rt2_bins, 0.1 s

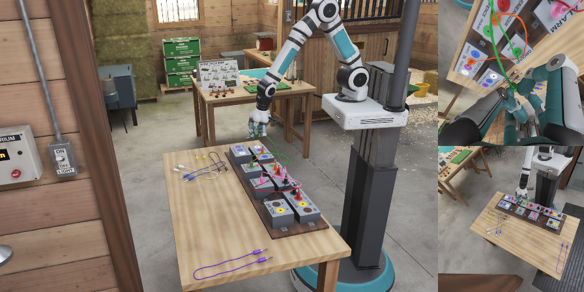R 530 39 243, 17 -15 -97, 98 -4 18, 26, tips 0 28 100, 26 -8 108, 13 15 148, -11 11 147, -26 -8 108. Base. Camera 730 1541 891, -1 -91 -42, -100 3 -5

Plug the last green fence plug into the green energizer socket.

0 120 125 127 133 137 117 236 128 128 128 128 128 128 128 128 128 128 128 128 128 128 128 128 128 128
